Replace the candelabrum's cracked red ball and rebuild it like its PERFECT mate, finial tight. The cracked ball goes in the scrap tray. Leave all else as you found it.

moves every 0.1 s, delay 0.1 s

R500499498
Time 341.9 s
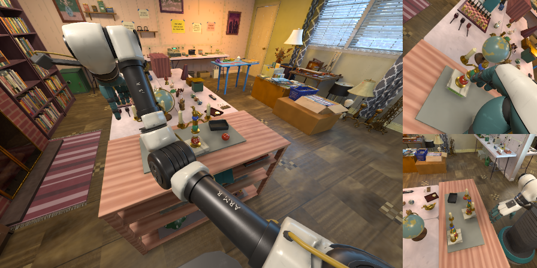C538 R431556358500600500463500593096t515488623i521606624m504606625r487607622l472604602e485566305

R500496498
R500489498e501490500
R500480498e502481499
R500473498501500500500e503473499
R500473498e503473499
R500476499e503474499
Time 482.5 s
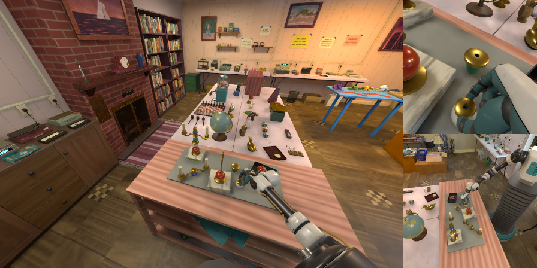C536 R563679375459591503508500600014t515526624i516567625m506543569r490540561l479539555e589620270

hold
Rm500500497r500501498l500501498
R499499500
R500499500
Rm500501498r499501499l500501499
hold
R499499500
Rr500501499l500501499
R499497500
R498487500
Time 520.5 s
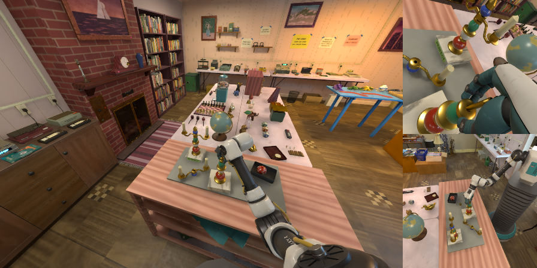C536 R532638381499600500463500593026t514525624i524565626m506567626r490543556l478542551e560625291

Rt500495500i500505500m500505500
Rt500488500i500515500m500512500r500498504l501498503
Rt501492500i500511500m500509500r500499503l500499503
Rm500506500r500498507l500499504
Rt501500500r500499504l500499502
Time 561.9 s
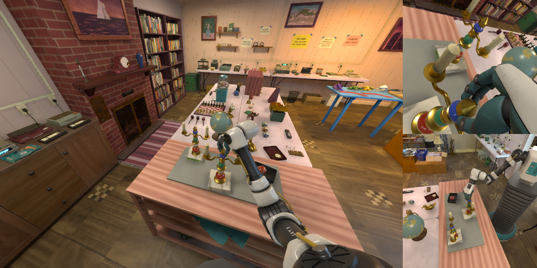C536 R532623382499600500466500594021t515527625i524564625m506563625r490540559l479540554e563619298

R500498499500553499500
R501498499499554499500m500495498r500501498l500501498
R501498499499556499500
R501498499499558499500t501508498i499496499m500497499l500500499
R500498499500559499500t500501500i500499500m499500500r500499501l500500501
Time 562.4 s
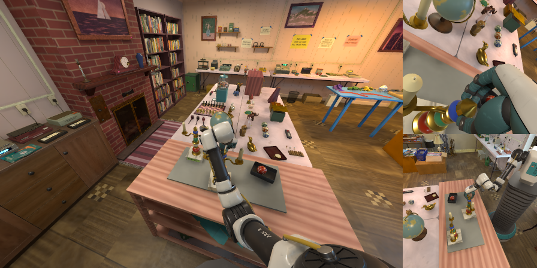C536 R533623382499600500556501583021t515527625i524564625m506563625r490541556l478541551e534622298

R500498499500548499500t500498500i500502500m500502500
R500498499500525499500t500497500i500504500m500505500
R500498499500497499500t500495500i500508500m501508500r500500502l500500502
R500498499500469500500t501496499l501499504
R500498498500451500500t501498499i500504500r500501505l500499503
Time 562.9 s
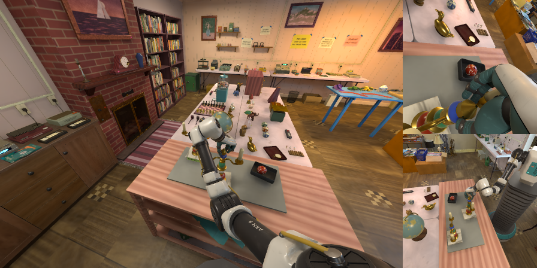C536 R533623382500600499581501558034t515521625i524571626m506570625r490540559l478540554e525618301

R500498498501443500500t500500499r500500504l500500503
R499498499501442500500t500501500l500500503
R498498499501445500500t500501500r499500502l500500502
R498498499500446500500r500500502l500500502
R498498499500447501500t500501500r500500502
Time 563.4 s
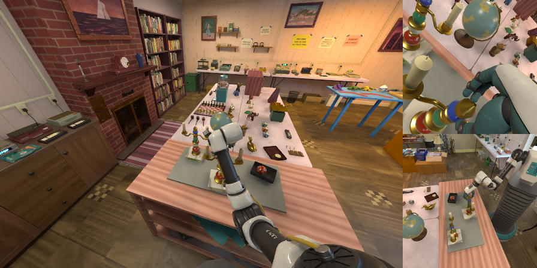C536 R533623382501600500499500600035t515521624i524572625m506571625r490541564l478540558e548623297

R498498498500447501500r500500502l501500501
R498498498500446501500l501499501
R499498498500444501500
R499498499499442501500
R499498499499442501500t500504500i500495500m500495500
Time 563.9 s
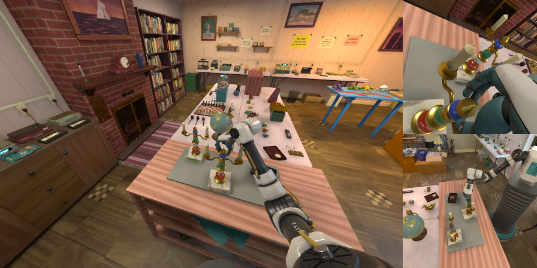C536 R532623382501600500424501565034t515522624i524572625m506571625r490540566l479539560e568615300

R499497499500442501500
R499497499500446501500t500504500i500495500m500495500
R498497498500463501500t500504500i500494500m500495500
R499498498500484501500i500499500m500499500
Rt500501500i500499500
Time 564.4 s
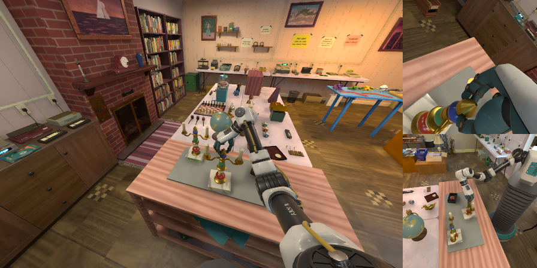C536 R532623381500600500401500487024t516526625i524565626m506565625r490540566l479539560e561602314

R501498498500505500500t500507498i499498499m500498499r500500499l500500499
R500498499500524499500t500510497i499494498m500494498r500500497l500500497
R500499499500544499500t501511497i499493498m500493497l501500497
R500498499500555500500t501511497i499493498m500492497r500500497
R500498499500558500500r500500497l501501498
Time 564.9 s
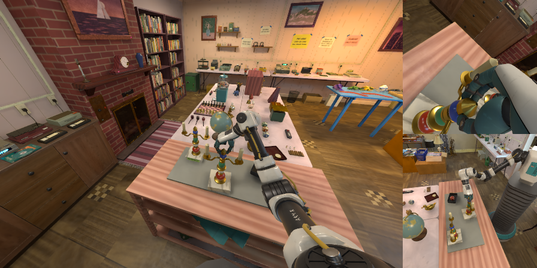C536 R533623381501600500404501526022t516528624i524565625m506565625r490540563l479539557e567606309

R499498499501558500500l501500498
R499498499501556500500r500500497l500500498
R499498499501555500500l500500498
R500498500500554500500r500501497l500500498
R500498500500554499500
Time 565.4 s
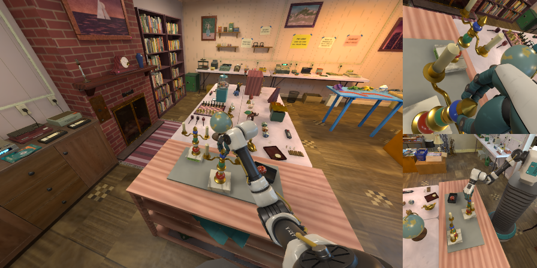C536 R532623382499600500476500597022t516528624i524564625m506565625r490540559l479540553e557622297

R500498500499554499500m499494498r500501498l500501498
R500498499499554499500
R500498499499556499500
R501498499500558499500t500506499i500497499m500498499
R500497499500559498500t501500500i500501500m501500500r500500501l500499501
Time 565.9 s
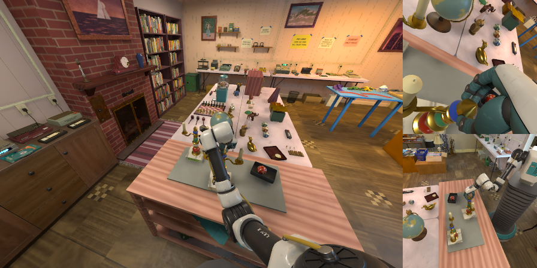C536 R533623382499600500558501582022t516527624i524564625m506564625r490541557l479541552e533622298

R500497499500545498500t500498500i500503500m501503500
R500498499500523499500t500497500i500505500m500505500
R500499498500494500500t500497500i500504500
R500498498499467500500t501498500m500503500
R500498498500449500500i500502500m500502500
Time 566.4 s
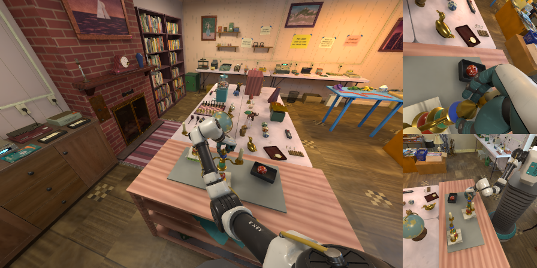C536 R533623382500600500580500560031t516523624i524569625m506569625r491541558l478540553e525618301

R500498499500443500500t500499500i500502500m500502500r500499504l501500502
R499498499501443500500t499500500
R498498499500444500500r500499504l500501504
R498498499500446500500i500501500r499501503l500500503
R498498499500447501500m500501500r499501503l500500503
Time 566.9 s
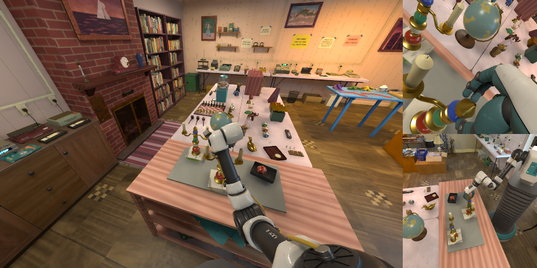C536 R533623382501600500506500600034t515522624i524571625m506571625r491540562l479540556e543624297

R498498498500446501500r500500502
R498498498500445501500r500500502l500500502
R498498498500443501500
R499498498499443501500r500500501
R499498499499442501500t500505500i500496500m500496500l501499501
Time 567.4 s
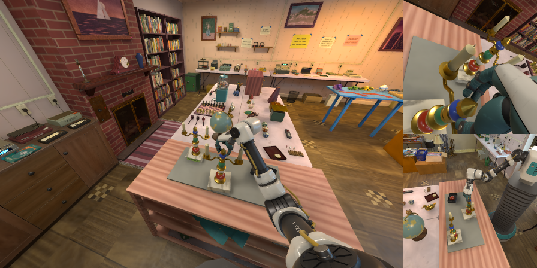C536 R532623382501600500417501555034t515522624i524571625m506572625r490541566l478540559e570612303

R499498499500442502500
R498497499500447502500i500496500m500496500
R498497498500467501500t500504500i500496500m500496500
R499497498500486500500t499499500i500496500m500496500
Ri500496500m500496500
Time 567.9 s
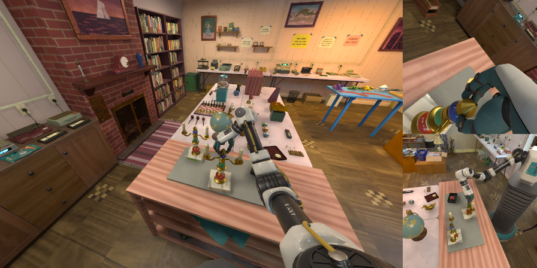C536 R532623381500600500401500489025t516526625i524566625m506566625r490540566l479539560e562603313

Ri500496500m500496500
Rt500505499i499500500m500499500
R500499499500514500500t501514497i499496499m500496498r500500498l500501498
R500499499500536499500t502524493i498492497m500492496r500500497l500500497
R500499499500552499500t503529490i498487496m499488495
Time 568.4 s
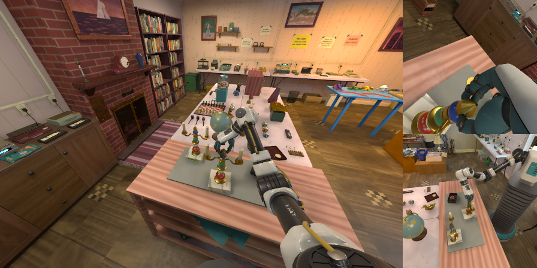C536 R533623381500600499400500509022t515528624i524564625m506564625r490540564l479539558e566605310

R500498499501558500500i498487495m499488494r500500497l501500497
R499498499501558500500i498486495m499486494r500500497
R499498500501557500500l501501498
R499498500500555500500r500500497l500500498
R500498500500554500500
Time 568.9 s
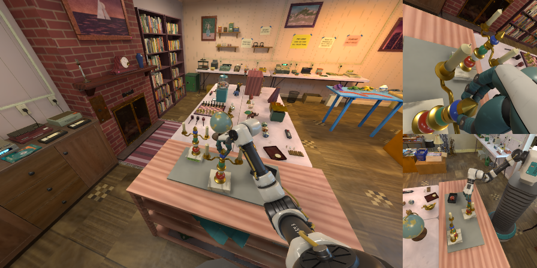C536 R532623382500600500444500583020t516529624i524564625m505564625r490540561l479540555e568616300

R500498500500554500500t502527490m500487495r500501497l500500498
R500498500500554499500
R500498500500554499500
R501498500499555499500r499501498l500501499
R501498500499558499500t501520494i498491497m500491496r500501499
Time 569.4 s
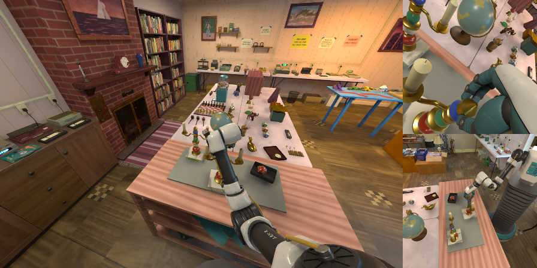C536 R533623382499600500542500591020t516528624i524563625m506563625r490541557l479540552e536623297

R501498500499559499500t500506498i500497499m500498499r500500501l501500500
R501498499499553498500t500499500i500502500m500502500r500499501l500499501
R501498499500532499500t500498500i500504500m500504500
R500498499500507499500t501496500i500507500m500506500
R500499499499477500500t501496499i500506500m500506500r500500502l501499502
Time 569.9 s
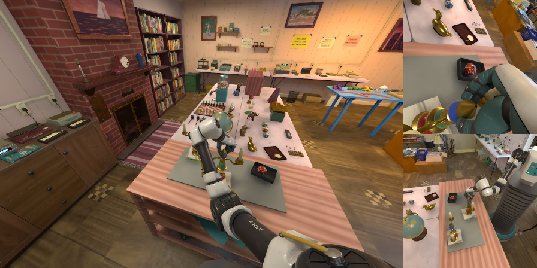C536 R534623382500600501589500545029t515523625i524567625m506567625r490541558l478540553e524616303

R499499498499455500500r500500506l501498503
R499498498500444500500t499499500i500502501l500500505
R498498498501442500500t499501500m501501500r500500504
R498498499501443500500r500500502l500501503
R498498499500444500500t500501500r500500502
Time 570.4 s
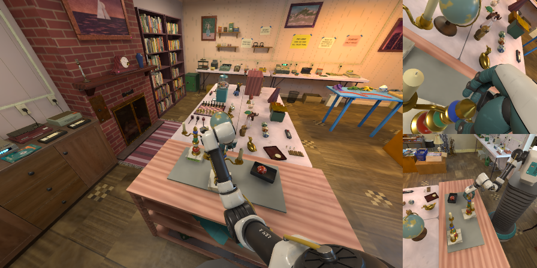C536 R533623382500600500522500598035t515522624i524571626m506571625r490540564l478539558e541624297

R499498499500445500500r500500502
R499498498500446501500l500500501
R498498498499446501500
R498498498499444501500
R499498499500442501500
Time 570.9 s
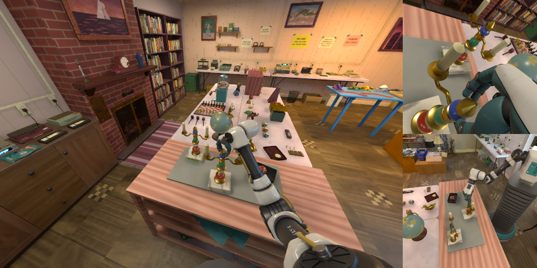C536 R532623382501600500441501581034t515522624i524571626m507571625r490540566l478539559e564618298

R500498499500442501500t500503500i500495499m500497500
R499498499499442501500t500504500i500494499m500496500
R499497499499444501500t500504500i500494500m500496500
R498497499500459501500t500504500i500496500m500496500
R499497498500480501500t500503500i500499500m500496500
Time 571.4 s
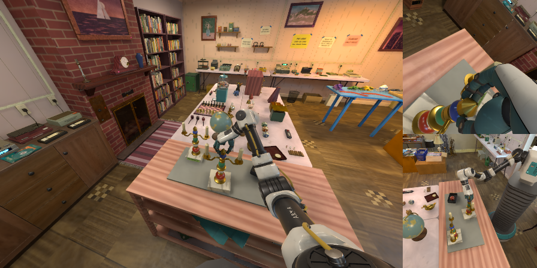C536 R532623382500600500400500496026t515526624i524566625m507567625r490540566l478539560e564605311

R500498498500496500500t500499500i500501500m500496500
R501498498500502500500m500496500
R501499498500519499500t500503500i499498500m500499500
R500499499500541499500t500511498i499494499m499496498r500500498l501500498
R500499499500555500500t501517496i499491498m499493497r500500497
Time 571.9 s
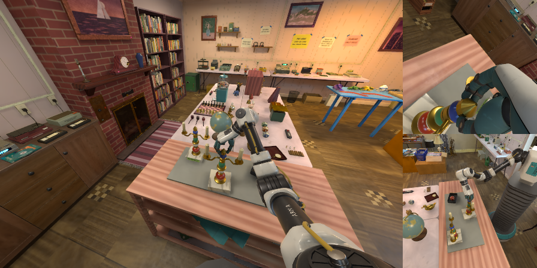C536 R533623381501600499401501512023t515527624i524565625m506564625r490540566l478539559e566606310

R500498498501558500500t502521494i499490497m499490496l501501497
R499498499501557500500t503522492i498488496m500489495r500500497
R498498499501556500500t503524491i498486495m500487494r500500497l501500497
R498498500500556500500t503525491r500500497l500500498
R499497500500555500500m499488495r500500497l500500498
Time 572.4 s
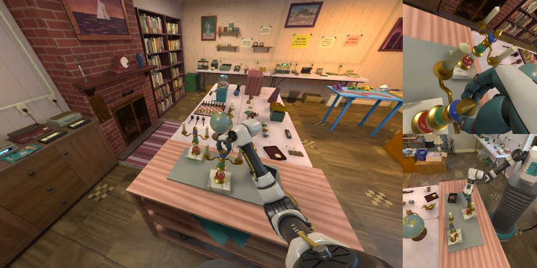C536 R532623382500600500455500589020t515529624i525564625m507563624r490540561l479540555e563619298

R499497500500554500500r500500497l500500498
R499497500500553499500t504526490l500501498
R500497500500554499500r500501498l500501498
R500497500500555499500
R500497500500557499500t502516495i498492498m500494498
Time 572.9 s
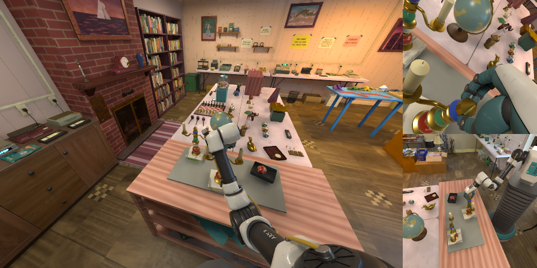C536 R533623382499600500545501589020t515528624i525564625m506562624r491541558l479541552e535623298

R500497500499559499500t500503500i500499500m500499500r500499501l500499501
R500497500500550499500t500499500i500502500m500502500
R500497499500528499500t500497500i500504500m500504500
R499498499499501499500t502496500i500508500m500507500r500500501l500500501
R499499499499472500500i500506500m500507500r500500502l500500502
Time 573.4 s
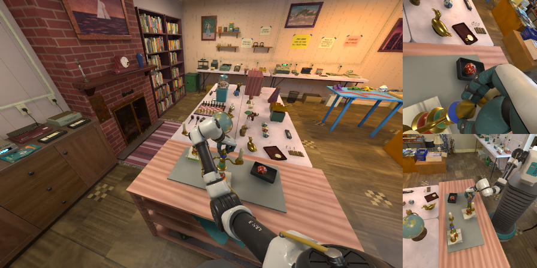C536 R534623382500600501590500544027t513523624i524566625m506565625r491540559l478540553e524616303

R499499499500452500500t503498499r499501505
R499498498500443500500t501500500
R499498498500442500500m500501501r500500504l500500502
R498498499500443500500i499500500r500500502
R498498499500444500500r500500502
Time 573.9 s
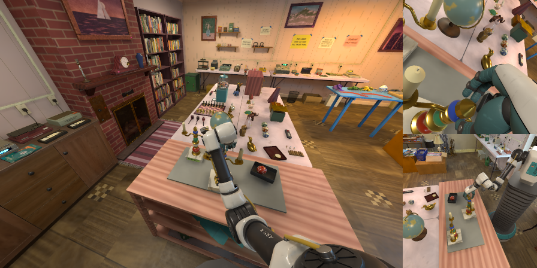C536 R533623382500600500519500598035t516522624i524571625m506571625r490540564l478540556e542624297

R498498499500445500500r500500502l501500502
R498498498500446501500
R498498498500445501500
R499498498499444501500l500500502
R499498499499442501500
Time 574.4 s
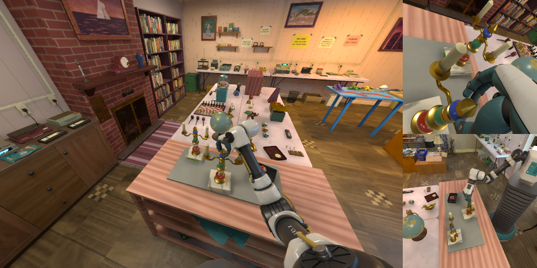C536 R532623382501600500438501578034t516522625i523571625m506571626r490540566l479540558e565618299

R499498499499442502500t499505500i500496501m500494500
R499498499500442502500
R499497499500446501500t500505500i500496500m500494500
R498497499500463501500t500505500i500493500m500494500
Rt500505500m500494500
